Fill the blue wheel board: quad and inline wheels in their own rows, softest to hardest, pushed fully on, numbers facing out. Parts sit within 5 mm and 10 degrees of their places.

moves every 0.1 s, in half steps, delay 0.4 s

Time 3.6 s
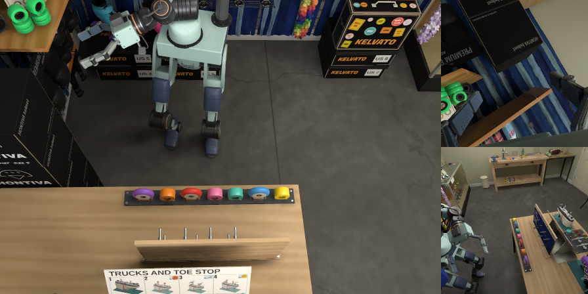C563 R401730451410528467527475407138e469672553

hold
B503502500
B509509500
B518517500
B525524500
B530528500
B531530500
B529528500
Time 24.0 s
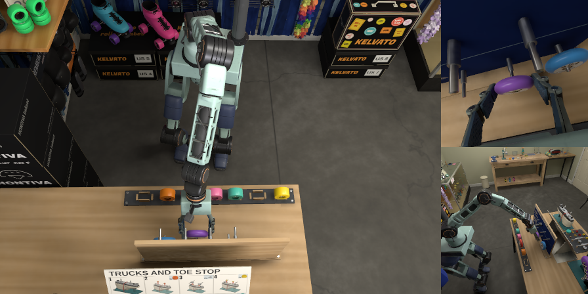C563 R491827336501591459400500497078e505712435

R501502489
R501502489
R501502489
R501502489
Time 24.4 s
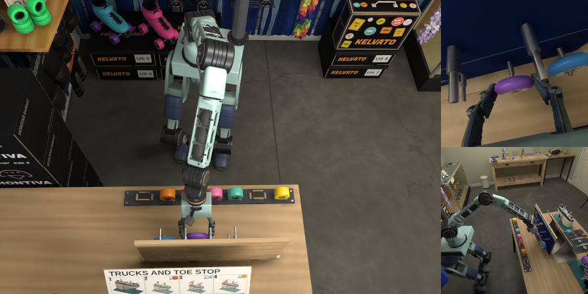C563 R491827335501591459400500497078e505713435

R501502492
R500500494
hold
hold
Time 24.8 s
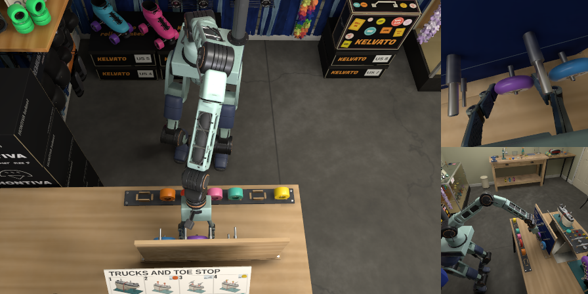C563 R491828332501591459400500497078e505716433

hold
hold
R500500500500500500500
hold
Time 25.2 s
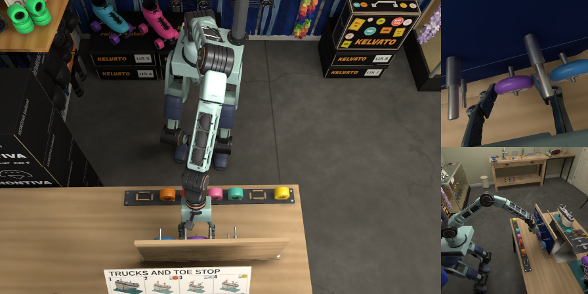C563 R491828332501591459400500497078e505716433

hold
hold
R500502500500500500510
R500502500500500500507
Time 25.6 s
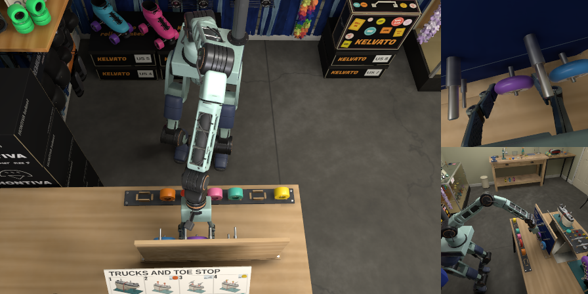C563 R491828332501591460400500497078e505716433

hold
hold
hold
hold
hold
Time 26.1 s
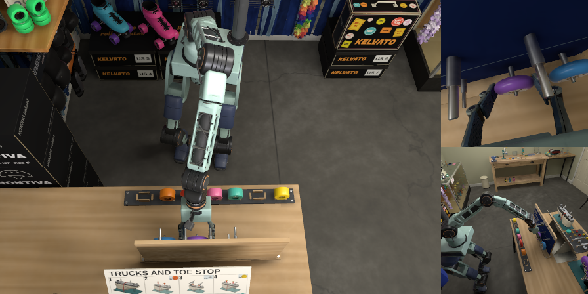C563 R491828332501591459400500497078e505716433

hold
R500496503
R499488514
R499480533
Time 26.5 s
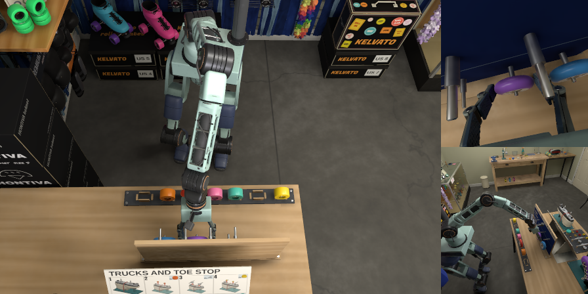C563 R491828332501591460400500497085e505716433

R495472559497500500500
R492470580494500500500
R486470593492500499500
R485476594489500499500
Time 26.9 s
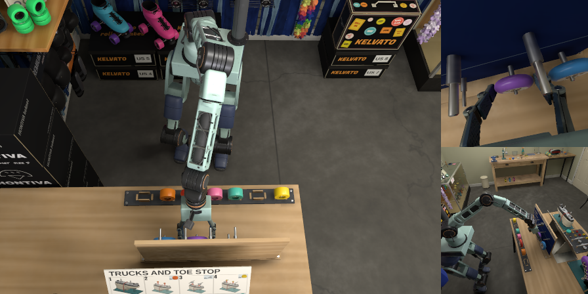C563 R491827334501591459400500497085e504712435

R482484594486500499500
R482492594487500500500
R482498591490500501500
R485504581493500498500
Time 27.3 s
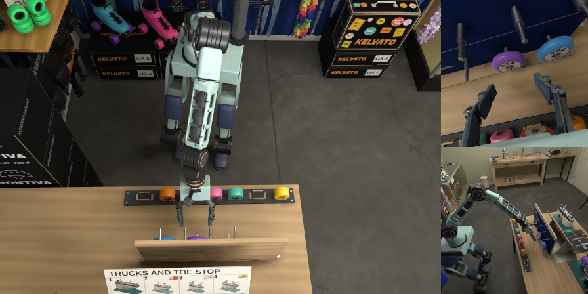C563 R490821349501589455400500497085e500699445

R491510560496500498500
R496512535499498498500
R500510516
hold
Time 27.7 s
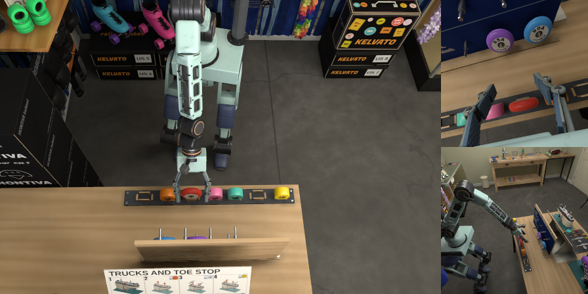C563 R486819372501584445400499498085e477687460

hold
hold
R499516498
R500536497
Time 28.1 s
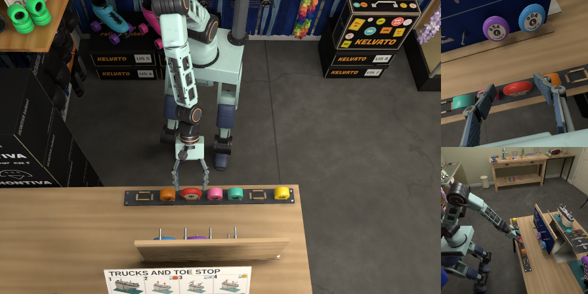C563 R485820379502583444400500497085e472687462

R500556497
R500564497
R500556497e466546460
R502538499
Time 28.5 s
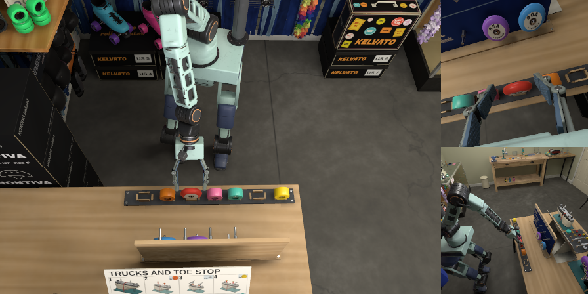C563 R485823378502583444400500497085e471690459

R498520501
hold
hold
R500500500500500500481
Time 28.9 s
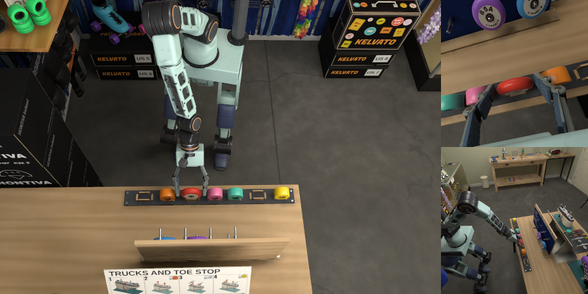C563 R485835378502583444400500497085e464699450

hold
hold
hold
hold
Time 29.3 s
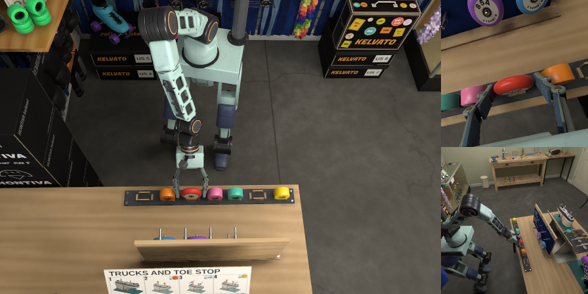C563 R485836378502583444400500497085e464699450

hold
R500498500
R500484500
R503466497
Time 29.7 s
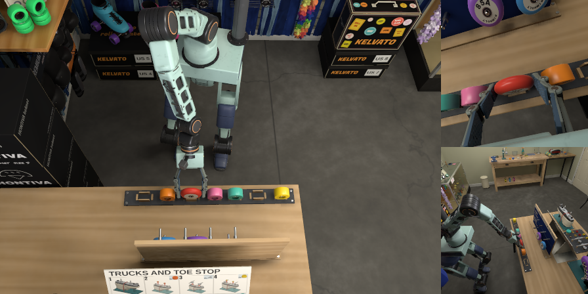C563 R485836378502583444400500497078e464699450

R508448488
R518440475503500500500
R532454460506500500500
R544472450506500500500
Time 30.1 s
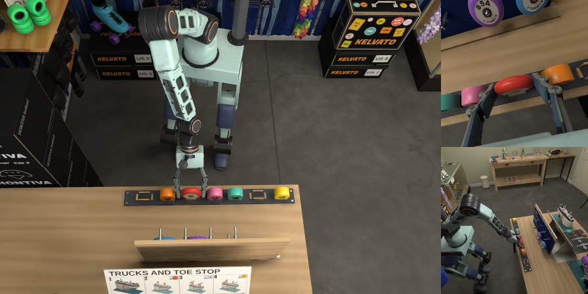C563 R485834378502583444400500497078e466696452

R551482449506500500500
R554490455507500502500
R556496458507500502500
R558500457508502501500
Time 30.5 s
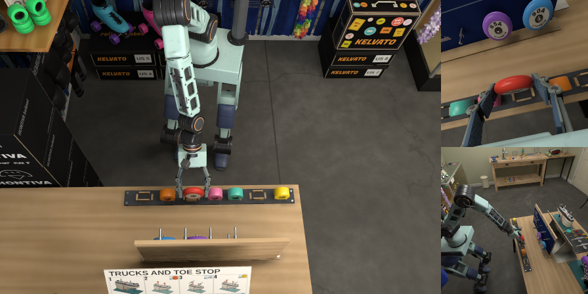C563 R490824371502584446400500497078e482690454

R567506452511502501500
R574510442511500501500
R566516439508500504500
R551516439504500502500
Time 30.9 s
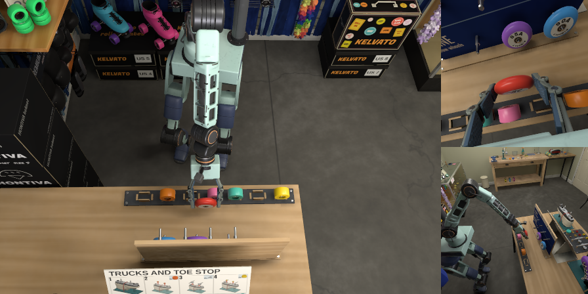C563 R501822361502588452400500497078e507695451

R530512451
R510506465
R501502483499500498500
hold
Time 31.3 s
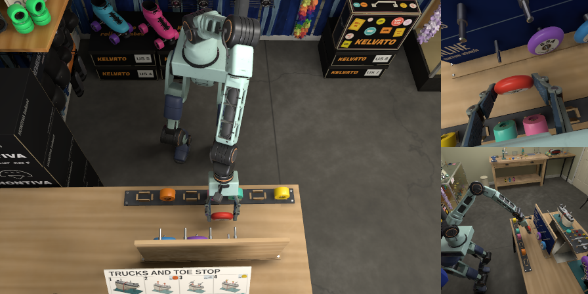C563 R516825349501591459400500497078e526709445

hold
hold
hold
R499500498
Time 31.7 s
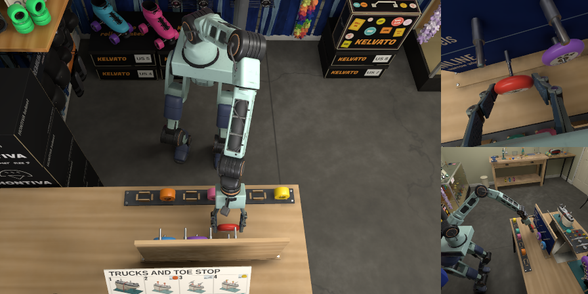C563 R518826342501591459400500497078e526712443

R500500494
R501500492
R499500490
R499500490
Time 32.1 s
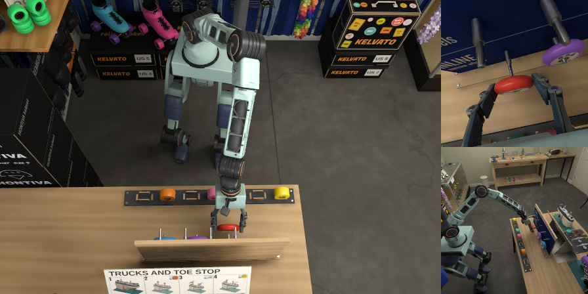C563 R518826342501591459400500497078e526712443

R501502489
R501502489
R501502489
R499502490
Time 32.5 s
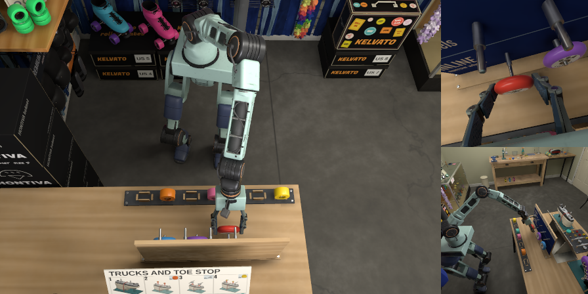C563 R518826340501591459400500497078e526714441

R499502490
R499500490
R499500490
R499502490
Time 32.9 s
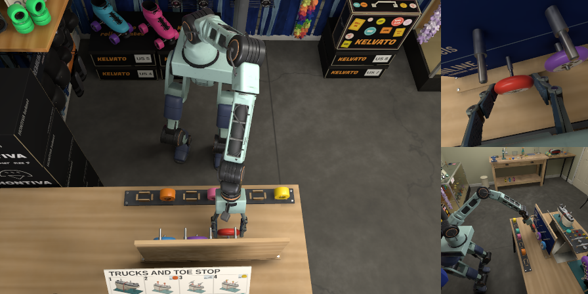C563 R518827338501591459400500497078e526716440

R501502489
R499502490
R499502490
R501502489
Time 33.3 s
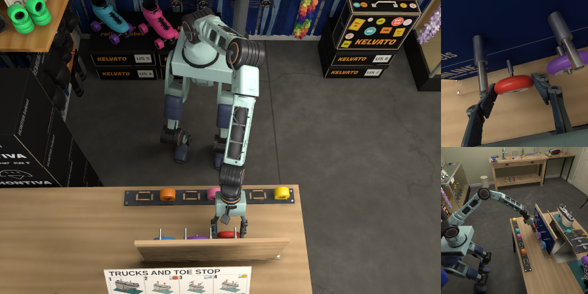C563 R518827336501591459400500497078e526718439

R501502489
R501502492
R499500496
hold
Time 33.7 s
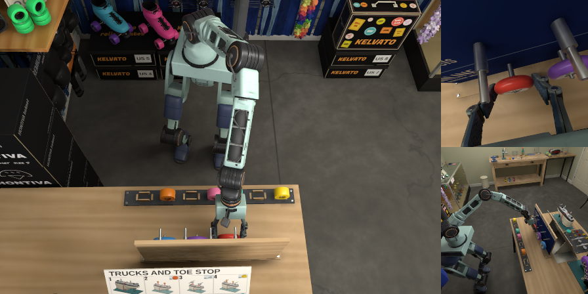C563 R519828333501591459400500497078e526720437

hold
R500500500
hold
hold
hold
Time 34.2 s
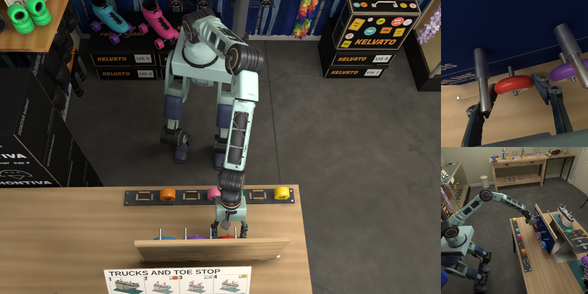C563 R519828332501591459400500497078e526721437

R499500498500500500510
R499500498500500500507
hold
R501502502
R503500503
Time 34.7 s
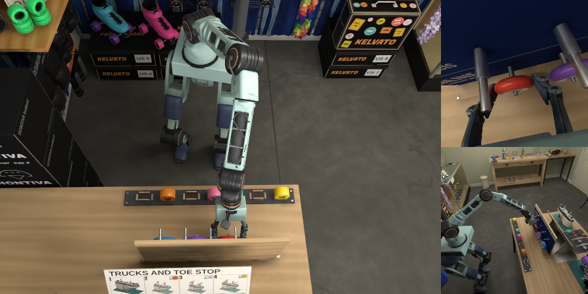C563 R519828332501591459400500497079e526721437

R500492513
R499484527
R503476553
R508474577
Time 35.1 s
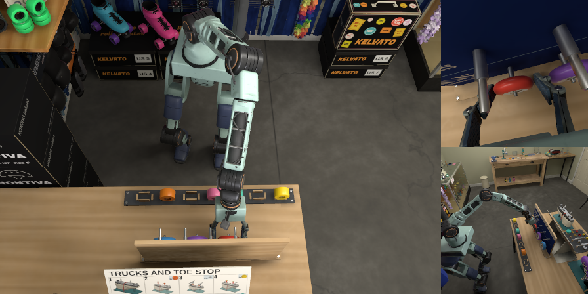C563 R519828332501591459400500497085e526721437

R512476592
R513482599500500500477
R516490599
R517498601500500500500
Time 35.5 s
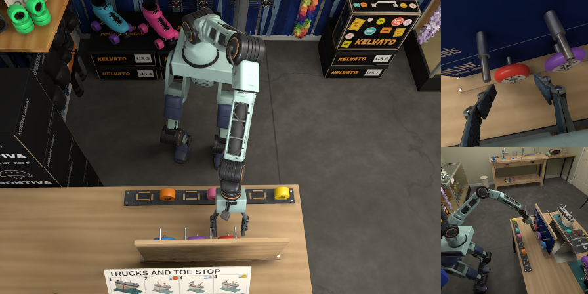C563 R519824343501591459400500497085e526710444

R519506597
R515512586
R513516565
R508516540
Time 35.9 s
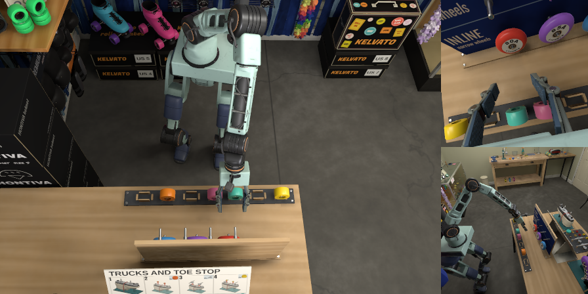C563 R523821365502591458400500497062e525696458

R504512520
R501504504500500500500
hold
hold
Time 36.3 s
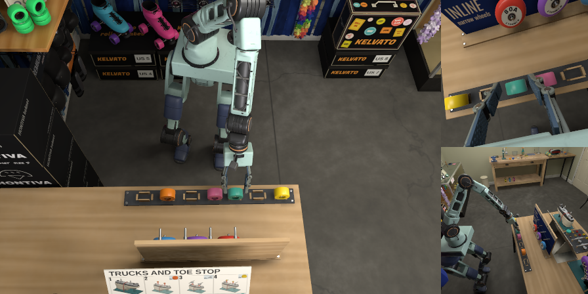C563 R526824380501591458400500497062e525691464

R500500500
hold
R500504500
R500514497
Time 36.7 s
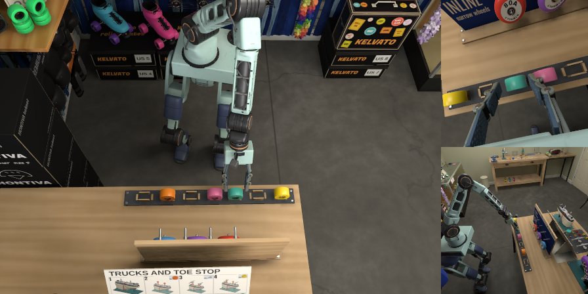C563 R526824380501590457400500497062e524691463

R500528494
R500544494
R502552496
R500546497
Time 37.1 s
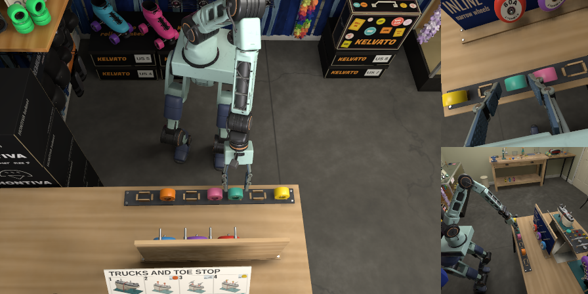C563 R526826380501591458400500497062e524692462

R500534500
R500516500
hold
R500500500
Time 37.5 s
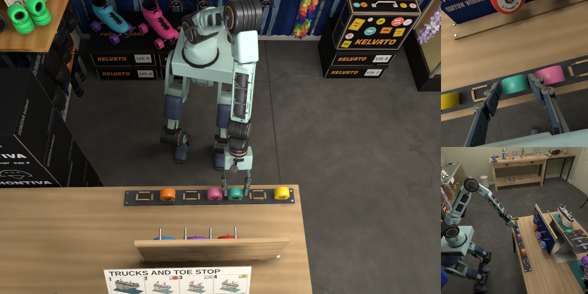C563 R526836379501591458400500497062e522697454

R500500500500500500482
hold
hold
hold
hold
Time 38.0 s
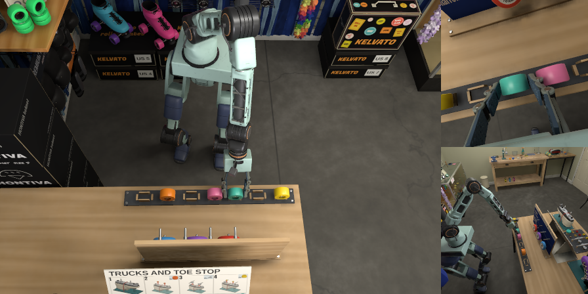C563 R526838379501591458400500497062e521698452

hold
R500496500
R500482497
R499462490
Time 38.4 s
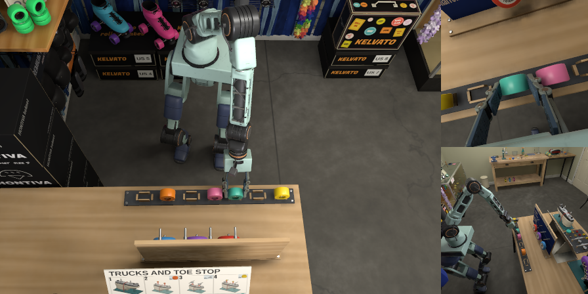C563 R526838379501591458400500497055e521698452

R499442464503500500500
R498430439e547502528
R498424426508500501500e546514514
R495422423511500501500
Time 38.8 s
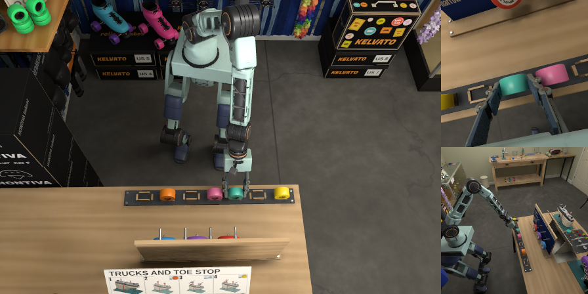C563 R526835379501591458400500497055e522696455

R490418422514500501500
R488418429514500501500
R487422432514500501500
R489432434510500499500
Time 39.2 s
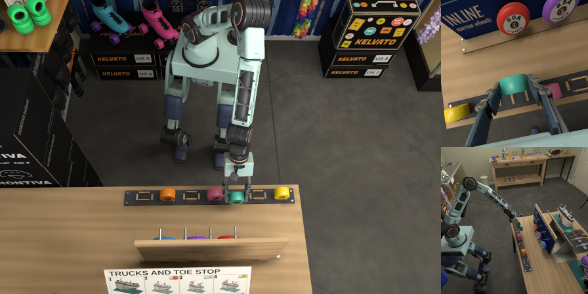C563 R525820366501593462400500497055e530698458

R492462441504500499500
R498488454
R502500475
hold
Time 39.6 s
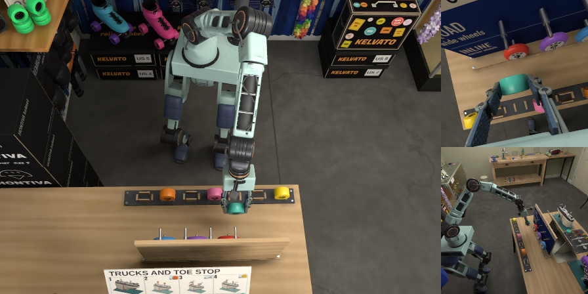C563 R523802350500596473400500497055e528705450

hold
R501500502500500500500
R502500499
R500500494
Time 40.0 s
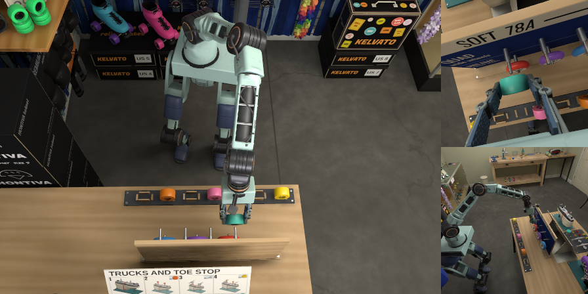C563 R522799342501597474400500497055e526709445

R501500492
R502500490
R502500490
R501502489
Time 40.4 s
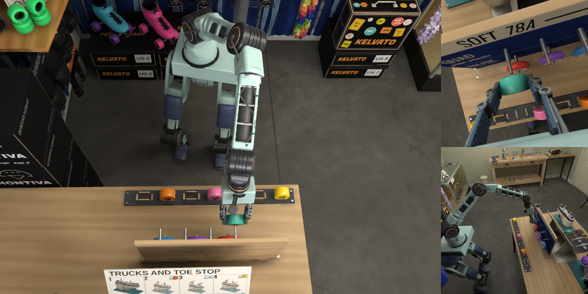C563 R522799342501597474400500497055e526709445

R500502487
R501502489
R499502490
R499500490
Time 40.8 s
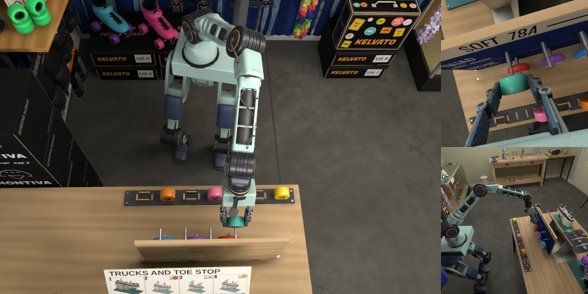C563 R522800340501597474400500497055e526711443

R501500489
R502502490
R501502489
R501502489
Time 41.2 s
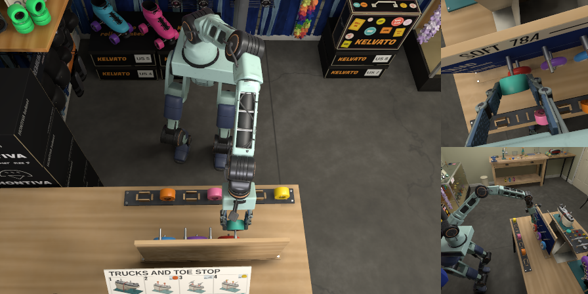C563 R522800337501597474400500497055e525714441

R501502489
R501502489
R501502492
R499502490
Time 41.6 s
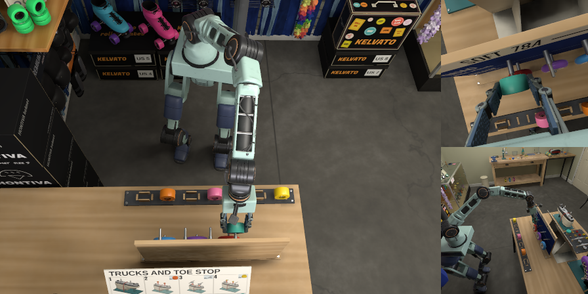C563 R522801335501597474400500497055e524716439

R499502490
hold
R500500494
hold
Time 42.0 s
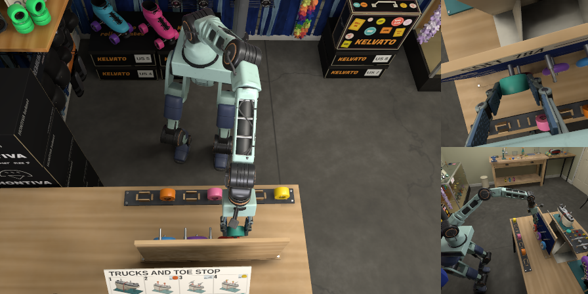C563 R523801333501597474400500497055e524718438

hold
R500500500500500500500
hold
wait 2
R500502497500500500510
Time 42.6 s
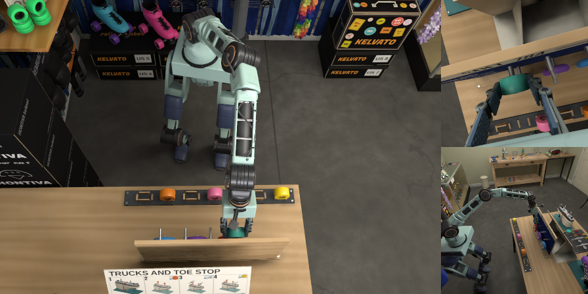C563 R522801332501597475400500497055e523719437

R500502497500500500507
R500502500
hold
R500496506
R500488516
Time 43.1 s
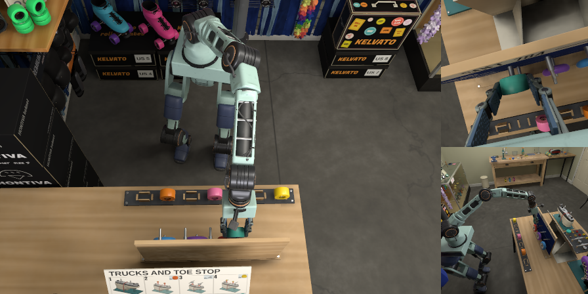C563 R523801332501597475400500497056e523719436

R503478534
R508470559497500500500
R519470578
R534480587497500500500
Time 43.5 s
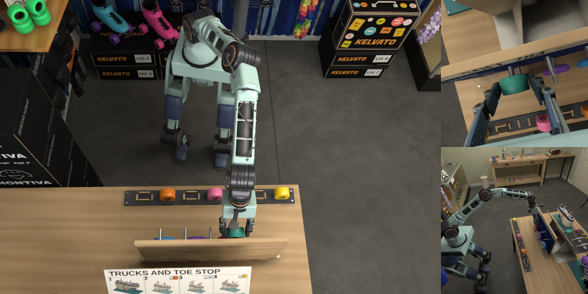C563 R522801333501597475400500497062e523717438

R547494583496500501500
R561508579496500501500
R569520570493500501500e540476563
R574534560493500501500
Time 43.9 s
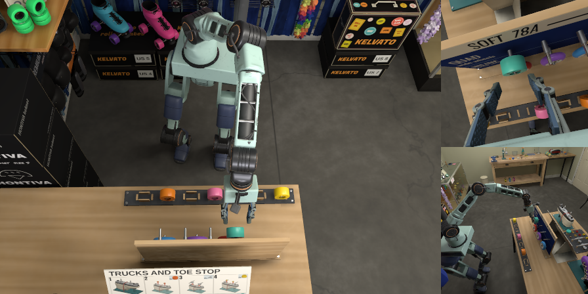C563 R526795346501596473400501497062e528702452

R578540555492500499500
R574544547492500499500
R576552546492500499500
R575558542493500501500
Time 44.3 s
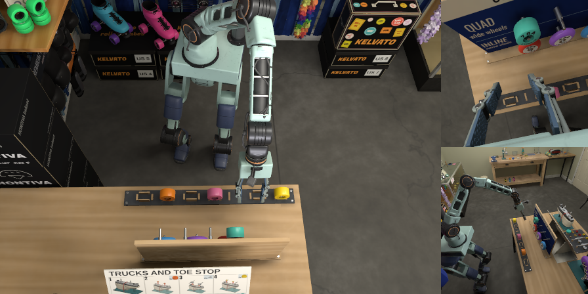C563 R539798363501594467400500497062e536695467

R571562537494500500500
R562564534494500500500
R553562531
R535548523
